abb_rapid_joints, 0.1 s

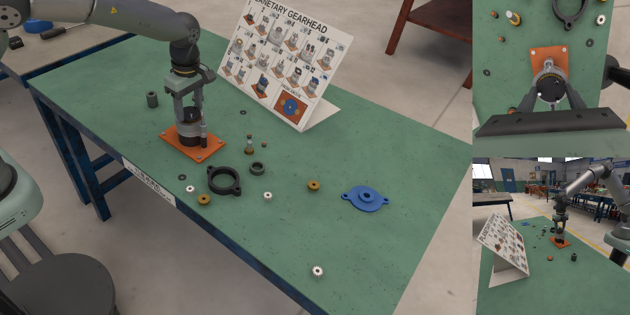R joints 58 36 45 97 -29 60 -93, 518 -230 932, 0 0 -100, -100 1 0, 57. Torso joints 469. Base. Camera 13 -798 1509, 55 44 -71, 64 -77 3
MoveAbsJ [57.9,36.2,45.1,96.7,-29.0,59.6,-92.5], vmax, fine, tool0;
g_MoveTo 57.1;
Set_torso [469.1];
Set_base [0.0,0.0,0.0];

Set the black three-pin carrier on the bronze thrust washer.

MoveAbsJ [57.6,36.7,44.7,97.2,-29.4,58.7,-92.2], vmax, fine, tool0;
g_MoveTo 41.9;
Set_base [0.0,0.1,0.0];
